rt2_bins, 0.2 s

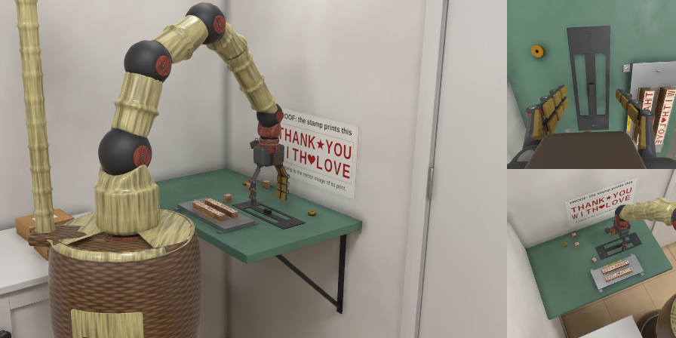R 527 -329 54, 0 1 -100, -65 76 1, 102. Camera -1448 -416 723, 96 7 -28, 7 -100 1

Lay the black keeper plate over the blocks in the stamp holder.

0 128 127 127 128 128 128 59
